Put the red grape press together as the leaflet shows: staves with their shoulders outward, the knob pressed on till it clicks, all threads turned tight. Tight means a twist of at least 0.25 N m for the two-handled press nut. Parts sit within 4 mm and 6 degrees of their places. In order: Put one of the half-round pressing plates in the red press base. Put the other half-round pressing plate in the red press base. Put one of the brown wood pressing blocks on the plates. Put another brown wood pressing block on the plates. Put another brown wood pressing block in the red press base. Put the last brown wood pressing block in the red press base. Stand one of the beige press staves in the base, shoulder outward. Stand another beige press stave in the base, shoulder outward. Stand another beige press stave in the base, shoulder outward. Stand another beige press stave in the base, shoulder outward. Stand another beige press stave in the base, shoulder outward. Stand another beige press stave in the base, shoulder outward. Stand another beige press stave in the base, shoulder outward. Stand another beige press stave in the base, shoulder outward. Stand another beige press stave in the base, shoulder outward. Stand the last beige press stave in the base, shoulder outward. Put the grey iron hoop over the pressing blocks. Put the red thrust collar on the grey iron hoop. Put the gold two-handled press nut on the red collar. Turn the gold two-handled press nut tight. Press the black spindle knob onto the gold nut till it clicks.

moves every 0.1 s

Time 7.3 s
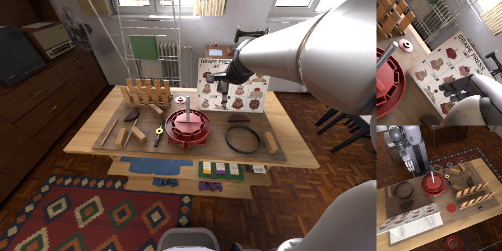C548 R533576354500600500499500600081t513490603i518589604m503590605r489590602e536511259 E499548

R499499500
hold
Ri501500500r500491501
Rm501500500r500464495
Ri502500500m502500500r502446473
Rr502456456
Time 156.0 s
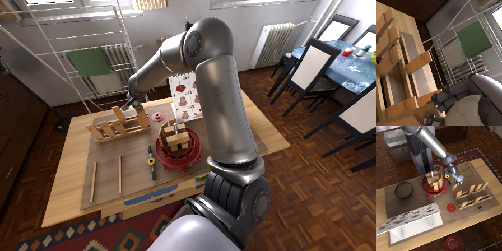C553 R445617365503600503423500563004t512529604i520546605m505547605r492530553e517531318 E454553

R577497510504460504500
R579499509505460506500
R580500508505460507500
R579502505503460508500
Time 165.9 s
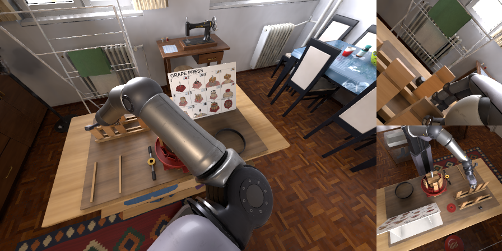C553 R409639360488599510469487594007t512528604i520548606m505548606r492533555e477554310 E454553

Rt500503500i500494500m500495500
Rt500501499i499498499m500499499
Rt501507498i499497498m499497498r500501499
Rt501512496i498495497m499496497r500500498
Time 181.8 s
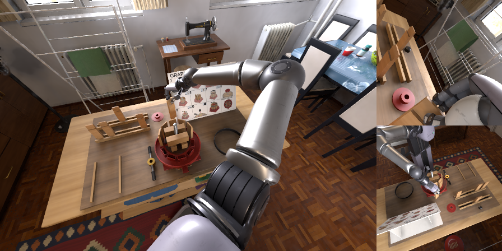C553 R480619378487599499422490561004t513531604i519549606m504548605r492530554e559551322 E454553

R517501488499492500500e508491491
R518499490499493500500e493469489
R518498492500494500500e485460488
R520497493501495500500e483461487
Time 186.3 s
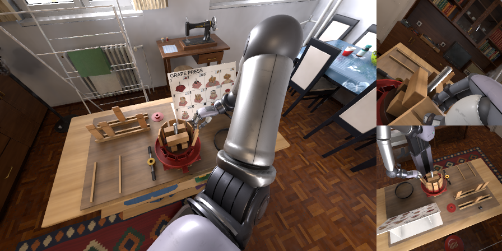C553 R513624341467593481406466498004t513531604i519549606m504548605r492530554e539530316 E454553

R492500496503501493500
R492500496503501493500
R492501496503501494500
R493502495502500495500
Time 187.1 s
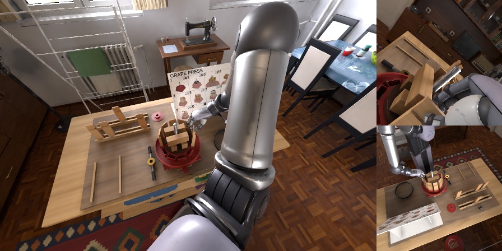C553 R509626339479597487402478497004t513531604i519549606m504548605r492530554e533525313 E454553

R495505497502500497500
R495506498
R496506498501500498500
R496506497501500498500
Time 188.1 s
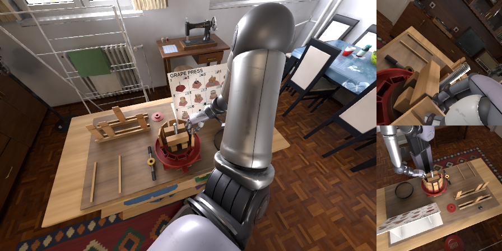C553 R508629338482598489402482497004t513531604i519549606m504548605r492530554e532526313 E454553

R499498499t499500500i500499500m500499500
Rt500499500i500502500m500502500
R499496499t500498500i500503500m500503500
R500492499t500497500i499504500m500504500e494496496
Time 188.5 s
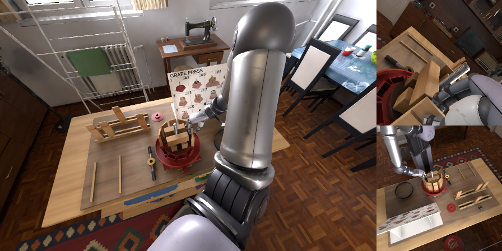C553 R507629338482598489402482497008t513529604i519550606m504550605r492530554e532525313 E454553

R499487500
R496483507501503499500i500502500m500502500r500501501
R491482517501506499500i501501500m501501500r500503501
R483481533502511499500t500499501m501501500r500503501
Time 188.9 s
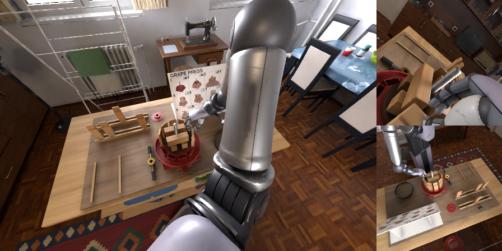C553 R507624340483598490402482499014t512527604i518553606m504553605r492531554e530523311 E454553

R476482547503515498500i501500500
R470483557504518498500t500499500r500501501e481502503
R467484561504520497500e477505505
R467485562505520497500e475508507
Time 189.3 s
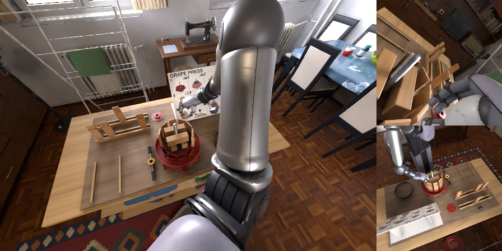C553 R499619357484599496402485516015t512526604i519554606m505553605r492533555e524523311 E454553

R468486560505519497500e475510508
R471489553504517498500r500501500e476511509
R475493545503515498500
R482498533502511499500
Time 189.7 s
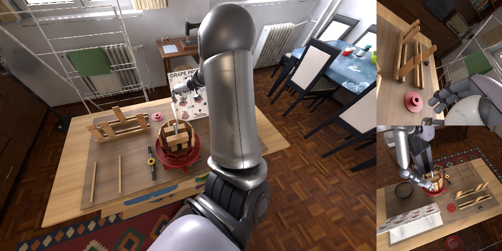C553 R490615373486599502406487532015t512525604i519554606m505553605r492534555e516526314 E454553

R488501522502508499500
R493501512
hold
hold
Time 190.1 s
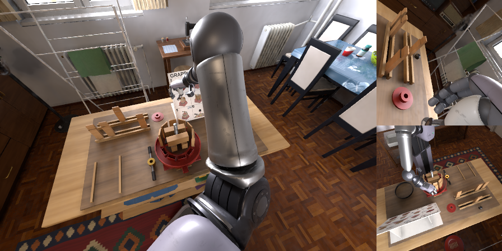C553 R486616381488599505409487540015t512525604i519554606m505553605r492534555e514529315 E454553

hold
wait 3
R501499498
hold
hold
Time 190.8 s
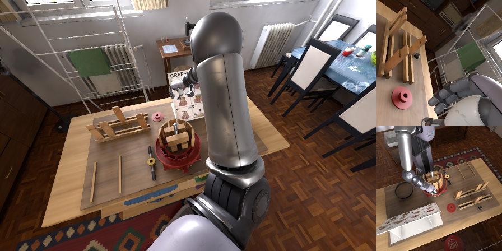C553 R487616381488599505409487540015t512525604i519554606m505553605r492534555e514529315 E454553

R500499499
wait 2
B500502499
B502508496
B503517491
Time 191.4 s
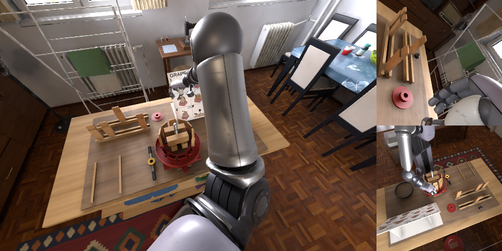C553 R486616381487599505409487540015t512525604i519554606m505553605r492534555e514529315 E454553

B505526486
B507535482
B509543478
B510550475
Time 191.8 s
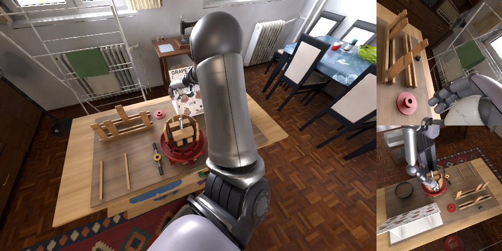C553 R486616381488599505409487540015t512525604i519554606m505553605r492534555e515528316 E454553

B512556471
B513561469
B514566466
B515568465
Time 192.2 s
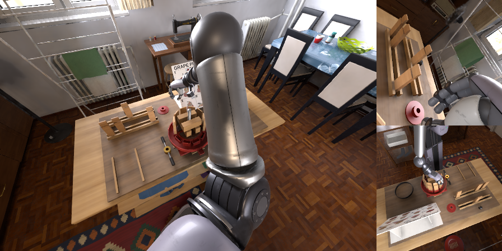C553 R486616381488599505409487540015t512525604i519554606m505553605r492534555e516528317 E454553

B516570464
B516570464
B515570464
B514568465
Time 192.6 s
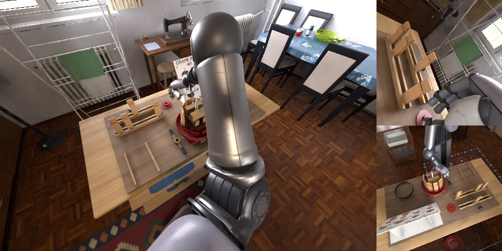C553 R487616381488599505409487540015t512525604i519554606m505553605r492534555e514529315 E454553

B514564467
B513560469
B512555472
B510548475
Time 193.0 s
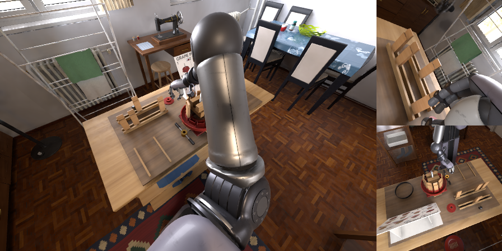C553 R487616381488599505409487540015t512525604i519554606m505553605r492534555e516529317 E454553

B508540479
B506533483
B505525487
B503516492
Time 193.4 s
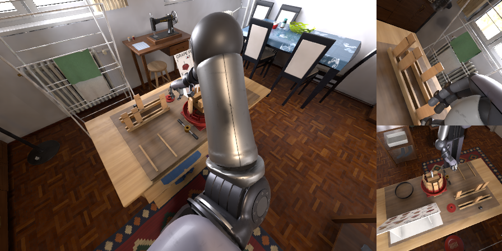C553 R487616382488599505409487540015t512525604i519554606m505553605r492534555e515529317 E454553

hold
hold
hold
hold
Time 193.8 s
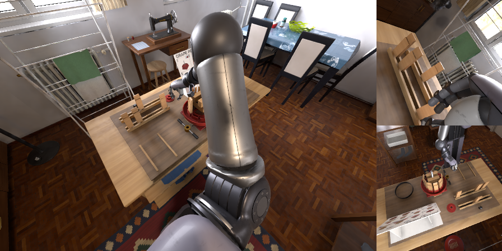C553 R487616381488599505409487540015t512525604i519554606m505553605r492534555e514529315 E454553

hold
hold
hold
hold
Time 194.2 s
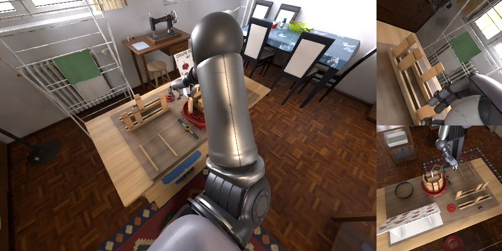C553 R487616381488599505409487540015t512525604i519554606m505553605r492534555e514529315 E454553

R493500507501503500500t500498500i500501500m500501500
R484502517501508499500
R471508532502514498500t500499500m500501500
R460516545503519498500e468531514
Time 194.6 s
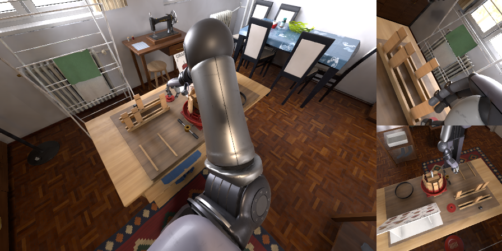C553 R481617388490599507413488548018t512524604i519554606m505554605r492534555e511531317 E454553

R454524554505523498500e460543517
R451528557505525498500
R454528553505523498500
R460526544504520498500
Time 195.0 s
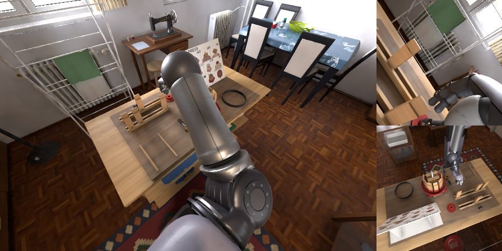C553 R467626406495599513428488568018t512524604i519554606m505554605r492534555e498546322 E454553

R470522532504514499500
R479517520503510500500
R488510510
hold
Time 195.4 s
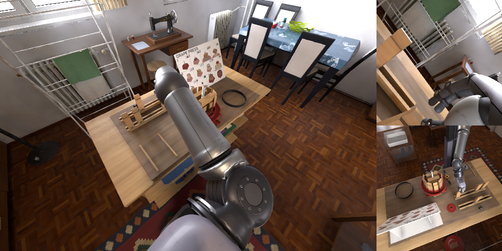C553 R461632413498599516435487575018t512524604i519554606m505554605r492534555e492559324 E454553

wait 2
R500499499
hold
R501503498
R501512497
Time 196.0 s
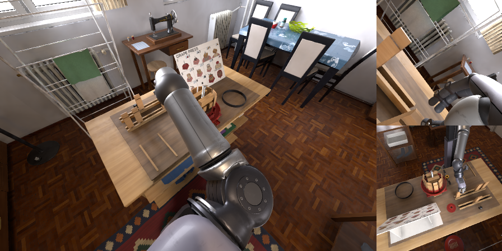C553 R461632413497599516436486575018t512524604i519554606m505554605r492534555e492560324 E454553

R501518497
R501520497500499499500
R501515498
R500508498
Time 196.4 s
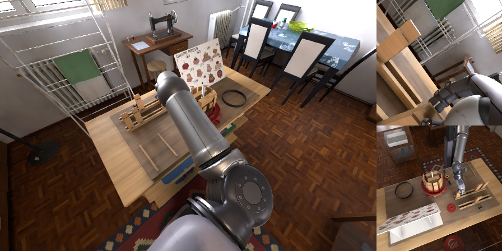C553 R461638412498599516435487575018t512524604i519554606m505554605r492534555e492563325 E454553

hold
hold
hold
R500499498501500501500t500505501i500493500m500495500
R499499498t500505501
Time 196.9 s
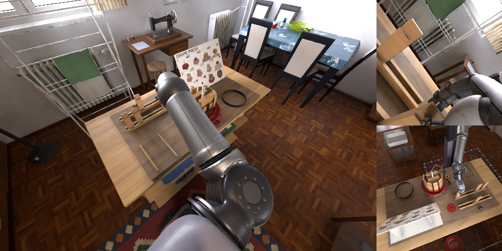C553 R461639412498599516435486575013t512526605i520552606m505552606r492534555e493564325 E454553

Rt500505500i500493499m500495500
Rt500507499i500493499m500494499
Rm500495500
Rt501502500i500499500m500499500
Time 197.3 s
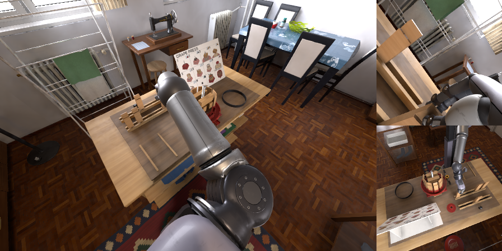C553 R461639412497599517435485575006t512528605i520547606m505548606r492534555e493563325 E454553

Rt501507498i499497499m500498499
Rt502512495i499495497m500496497r500500498
Rt502515495i498493497m500494497
Rr500500497
Rr500498499
Rm499494497
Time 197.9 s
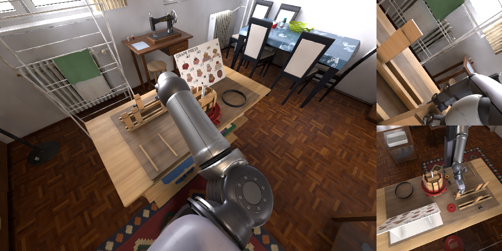C553 R461639412497599517435486575004t513530605i519547606m506548605r492534553e493563325 E454553

Rr500498499
Rt501513495r500498500
hold
hold
hold
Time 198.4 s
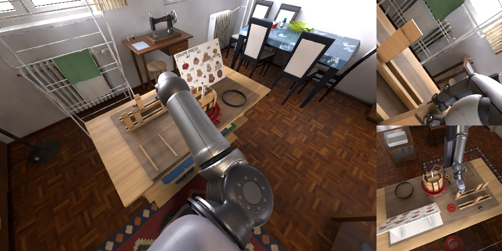C553 R461639412497599517435486575004t512530604i519547606m505548605r492531553e493563325 E454553

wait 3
R500491499
R500483499
R500472499
R502464497e496479493
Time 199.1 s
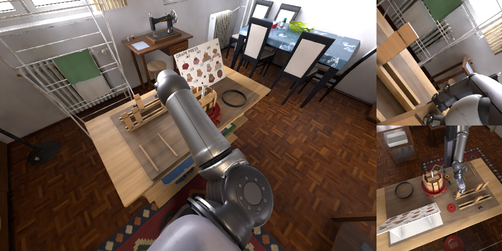C553 R461635412497599517435486575004t512530604i519547606m505548605r492531553e493561324 E454553

R510456493500498500500e500468490
R521451488500496501500
R535446483500493502500
R546443478499491502500
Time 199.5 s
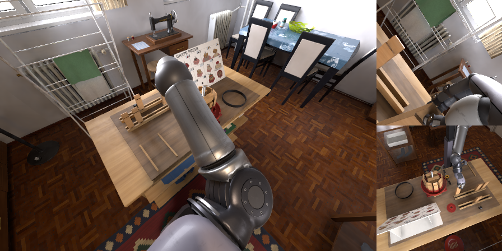C553 R466621410496598517433485572004t512530604i519547606m505548605r492531553e495549321 E454553

R553443475499489502500
R556444472499488502500e538451482
R559447471499487502500e538458481
R561450471498487502500
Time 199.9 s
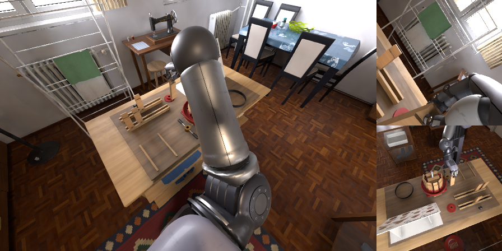C553 R483603402491598516425483563004t512530604i519547606m505548605r492531553e507532316 E454553

R565456472498487501500
R569463473498488500500
R574475474499488499500e542484491
R577486476499487499500e543492495
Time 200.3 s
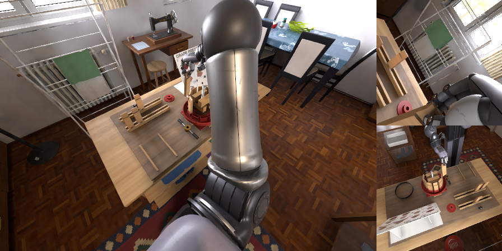C553 R504591394488598513417483553004t512530604i519547606m505547605r492531553e520523311 E454553

R579498478500487499500e545500501
R579509481501487499500e545508506
R576523486503488500500e541518514
R571536492505488502500e543528520
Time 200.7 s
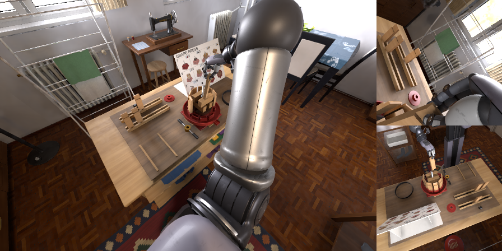C553 R529592388487598513410483540004t512530604i519547606m505547605r492531553e534524312 E454553

R561549500508488504500e547539524
R550557506509489506500e550548525
R535558509510491507500e545551522
R522553510509493507500
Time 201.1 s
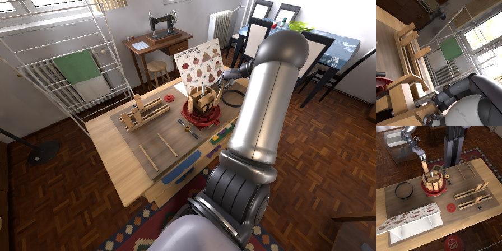C553 R546609390479596519407474527004t512530604i519547606m505548605r492531553e548538319 E454553

R510541508507495506500
R503528506
R500515503
R499507501501500501500
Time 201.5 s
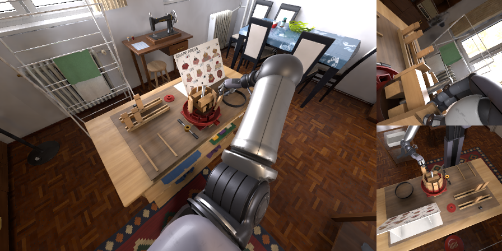C553 R548620392473593524408468521004t512530604i519547606m505548605r492531553e555548322 E454553

hold
R499500499
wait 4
R498498499
hold
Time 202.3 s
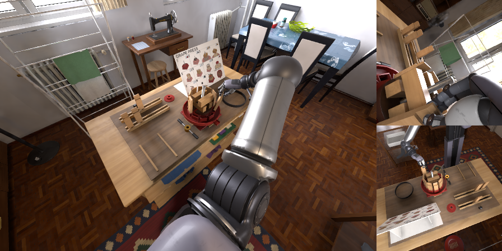C553 R548620392473593524408467521004t512530604i519547606m505548605r492531553e556549323 E454553

hold
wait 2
R498501500
R497503501
R495504501500501499500
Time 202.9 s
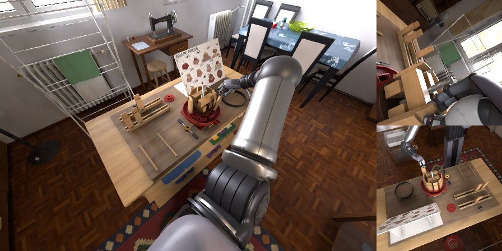C553 R548621393473593524408467521004t512530604i519547606m505548605r492531553e555549323 E454553

R495504502
R495504501
R497504500
R499503498
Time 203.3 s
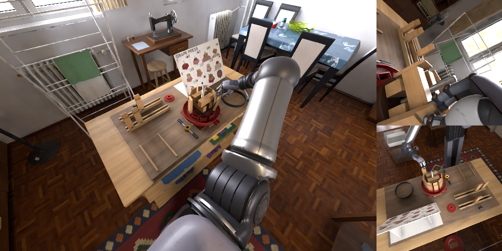C553 R547622393474593524408468522004t512530604i519547606m505547605r492531553e555550323 E454553

R501502497
R502501495
R502500495
R500500497499500498500
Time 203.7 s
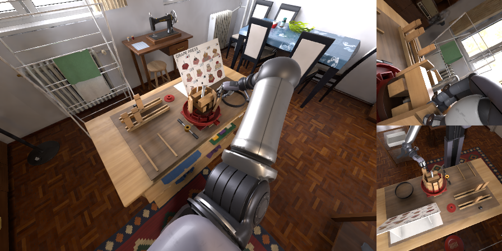C553 R547623392474593524408468522004t512530604i519547606m505548605r492531553e556550323 E454553

R497499500498500497500
R494500502497500495500
R493500504496499494500
R492500504496499494500
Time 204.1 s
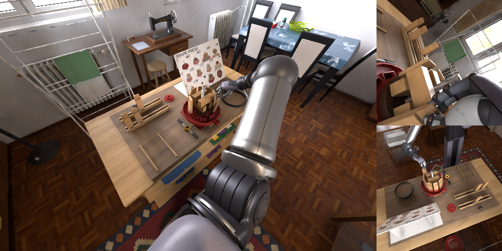C553 R546624393478595521406473522004t512530604i519547606m505547605r492531553e554549324 E454553

R492500504496500495500
R493501504496500495500
R493502504497500495500
R494503504497500495500
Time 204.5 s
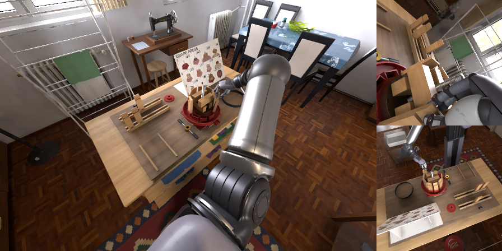C553 R544624394483597517405479523004t512530604i519547606m505547605r492531553e550549325 E454553

R493503504497500496500
R494503503497500496500
R495504503
R496505502498500498500
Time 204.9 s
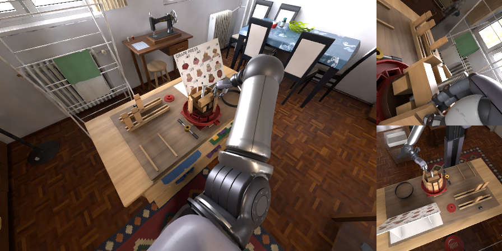C553 R543625396487598514404484524004t512530604i519547606m505547605r492531553e548551327 E454553

R497506501499500498500
R497506501499500498500
R497505501499500498500
R498503500
